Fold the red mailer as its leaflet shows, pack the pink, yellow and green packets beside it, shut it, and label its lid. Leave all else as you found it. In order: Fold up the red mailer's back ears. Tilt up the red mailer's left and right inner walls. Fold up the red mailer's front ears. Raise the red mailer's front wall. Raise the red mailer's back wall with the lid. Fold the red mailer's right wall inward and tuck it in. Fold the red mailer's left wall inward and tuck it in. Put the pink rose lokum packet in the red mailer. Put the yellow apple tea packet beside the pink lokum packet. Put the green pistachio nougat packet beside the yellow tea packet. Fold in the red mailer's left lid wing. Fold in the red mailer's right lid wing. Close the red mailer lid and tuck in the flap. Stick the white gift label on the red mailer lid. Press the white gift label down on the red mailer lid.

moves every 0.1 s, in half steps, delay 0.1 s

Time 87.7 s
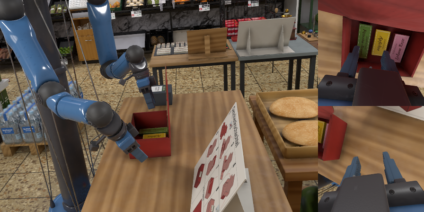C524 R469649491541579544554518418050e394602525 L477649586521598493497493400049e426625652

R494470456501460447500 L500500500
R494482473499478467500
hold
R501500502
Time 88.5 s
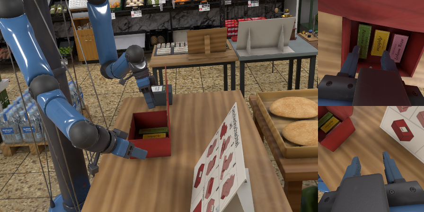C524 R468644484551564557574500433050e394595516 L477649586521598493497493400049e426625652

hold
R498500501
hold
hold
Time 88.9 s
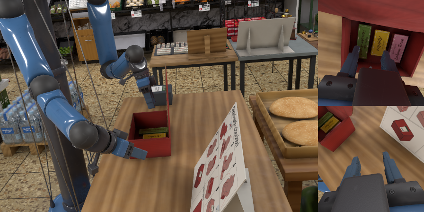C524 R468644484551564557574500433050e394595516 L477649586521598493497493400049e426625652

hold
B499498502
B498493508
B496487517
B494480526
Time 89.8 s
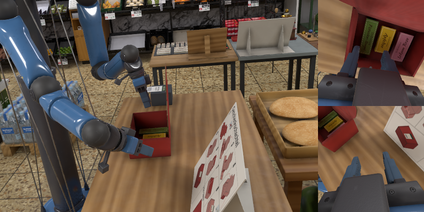C524 R473644488545564562581500442050e396595511 L471649590521598495508493401049e413625650

B489455559
B488453562
B488451565
B488451566
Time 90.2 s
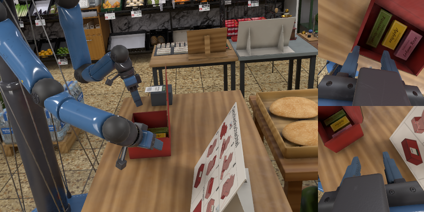C524 R481644495533564569590500457050e400595505 L460649595522598499526493404049e392625644

B488451565
B488452563
B488454560
B489458557
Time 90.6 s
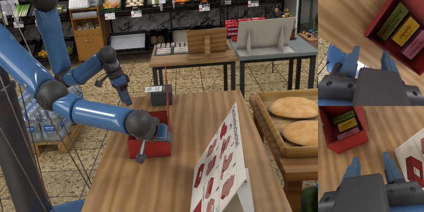C524 R488644506517564575598500479050e408595497 L445649599522598504547493412049e366625630

B490462551
B491466545
B492472538
B493478530
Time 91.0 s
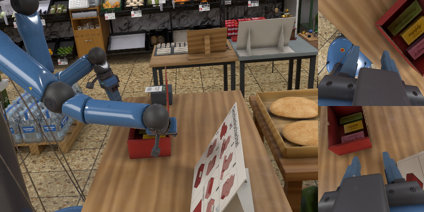C524 R491644513506564577600500492050e413595494 L436649599521598507558493419049e356625622

B495484521
B497491513
hold
hold
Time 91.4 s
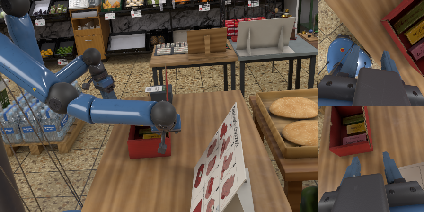C524 R492644517501564577600500499050e415595493 L431649599520598509564493423049e350625616

hold
hold
hold
hold
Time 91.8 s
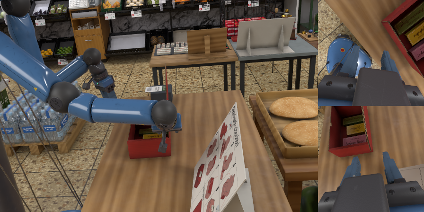C524 R493644518501564577600500499050e415595493 L432649600520598508564493423049e350625616

L521498507501528504500
L546500516503558506500
R500500500 L557498524503568506500
R500500498 L557498524501568506500
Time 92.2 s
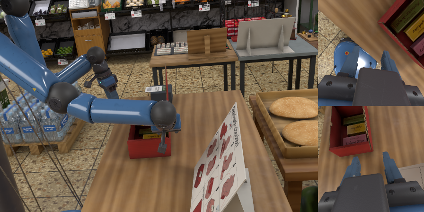C524 R492644518501564577600500499050e415595492 L438649602519598504540496409049e357624615

L557496526501568504500
R499498496 L557492528502568500500
L556490532502568498500
R498500498 L558490534500568498500
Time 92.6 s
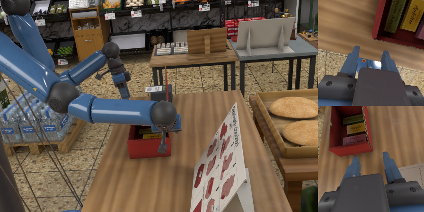C524 R492644517501564577600500499050e415595492 L449649607516599497496497400049e366622616

L560490536501570496500
R500500498 L561488541501570494500
L561486543499568492500
R498498498 L561482543497568492500
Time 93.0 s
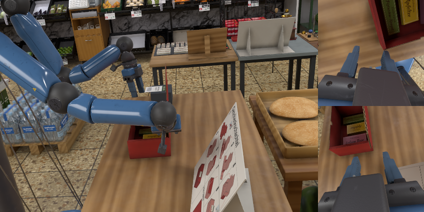C524 R492644517501564577600500499050e415595492 L462646615515598488446498416049e379618619

R498498498 L561480543499568492500
R498500498 L563480543497566490500
L567478542495566489500
R500500498 L568476536495566491500
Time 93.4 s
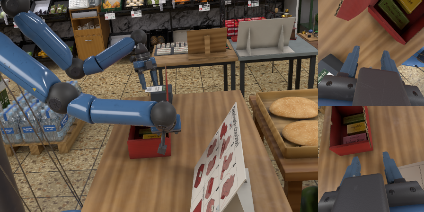C524 R492644516501564577600500499050e415595492 L478642626512597477409502459049e398607627

L567478513494558497500
R498498498 L566480489493548505500
L547486482495532505500
R498500498500502500500 L517494490
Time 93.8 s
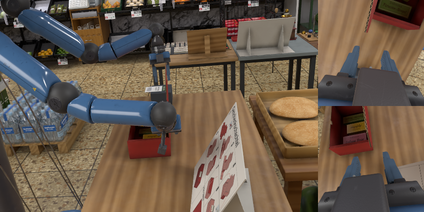C524 R492644516501564577600500499050e415595492 L491638629502595470400501496049e412594631

L500500498
hold
hold
hold
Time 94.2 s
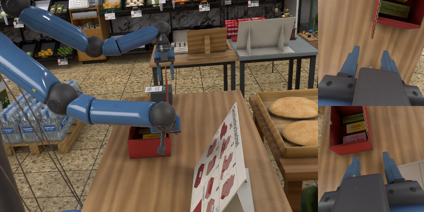C524 R492644516501564577600500498050e415595492 L494637627500595469400500501049e416590631

R502500500
R502500502 L502502500
hold
R500498500
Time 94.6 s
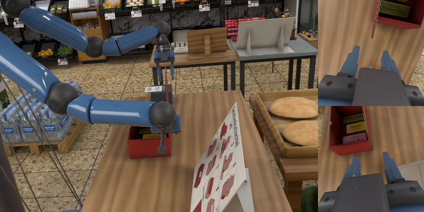C524 R492644516501564577600500498050e415595492 L494638627500595469400500501049e416590631

R500498500 L498498502
hold
R499500508500500500482 L499500492500500500483
R501500535 L500500460
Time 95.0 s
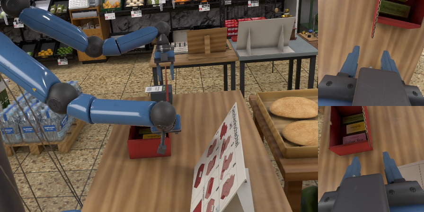C524 R492644516501564577600500498050e415595492 L494637628500595469400500501049e416590631

R502500559500500500460 L499498433500502500461
R500500559 L499498435
R500498544500500500464 L499500451500500500471
R500498526 L498500473
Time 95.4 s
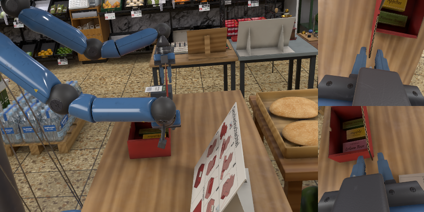C524 R493644526501564577600500498022e414598497 L494637617500595469400500502015e415592626

R498500512500504500500 L496500487500496500500
R488500513500522498500 L490500486498478500500
R478502513500540498500 L482500487498460498500
R471502518502548498500 L474500486498452498500
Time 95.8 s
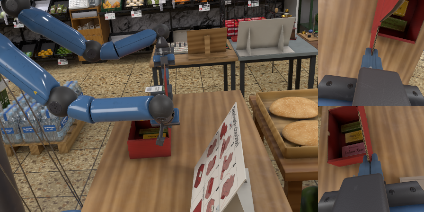C524 R492644528511565576599499487006e403607499 L493637614504595470401500489002e411597624

R471502520500550498500 L474500484498450498500
R475502523500552498500 L476500481496450497500
R479502523503552496500 L478502481496448497500
R479502521503552496500 L480502481496448497500
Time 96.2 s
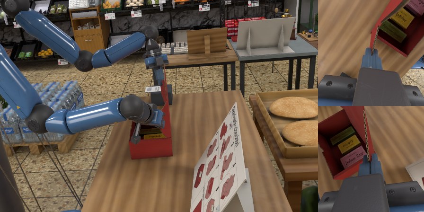C524 R486644530537564567589498454006e387617504 L488637613515595473410502457002e403604622

R479502521502552498500 L480500481496448497500
R481504524504550499500 L480500481497448495500
R481504524505550497500 L483502479495448493500
R481506524503552494500 L485502480495448493500
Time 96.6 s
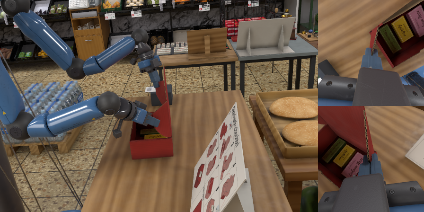C524 R482644534562562548563497422006e367623509 L483638609527594481435503424002e393611619

R483506524503552494500 L487502480495448493500
R487506524505552495500 L487502480495448493500
R491504523505552495500 L489502480495448495500
R492504525505552495500 L491500479493448495500
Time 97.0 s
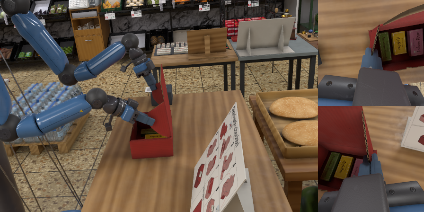C524 R478645540580557517523498403005e354625511 L480639604538592493474503403002e384616614

R493506523505550493500 L493502479493450493500
R488510513504530482500 L486508486494468483500
R482518502500506470500 L474516496496490471500
R476522499499496464500 L467522502499498464500
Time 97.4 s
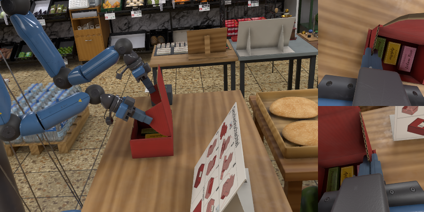C524 R476647543588548496495501400005e351625510 L477641601549587501504499400002e373621613

R476524499499498464500 L466522499499500464500
R480524499499500465500 L472524500499500465500
R486524500500500470500 L480524501498500469500
R490524501500500474500 L484524502498500471500
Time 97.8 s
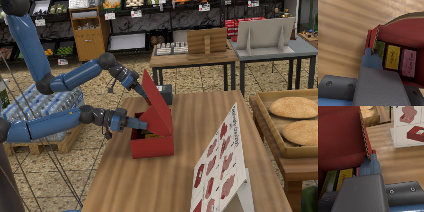C524 R471652543597522497497500400002e345625507 L471645601570571501503498400002e352625616

R490522499500502474500 L484524502498500471500
R490522499499502476500 L484522502498500473500
R492514501500500484500 L488514500498500482500
hold
